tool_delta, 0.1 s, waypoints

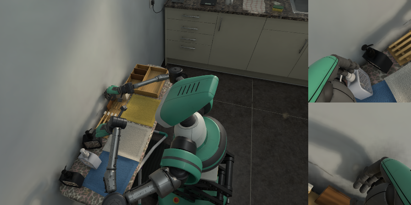R -368 1051 941, -36 92 12, -88 -38 29, 16, tips 15 31 124, 21 62 125, 4 62 126, -13 63 121, -28 65 109. L -289 911 542, 0 100 0, 95 0 -30, 96, tips 15 12 123, 21 -106 124, 4 -106 125, -13 -107 122, -28 -104 102. Base. Camera 1903, -4 76 65, 100 5 0

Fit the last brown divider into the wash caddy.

R500499504501500501501t500500500i500500500m500500500r500500500l500501500 L500500500
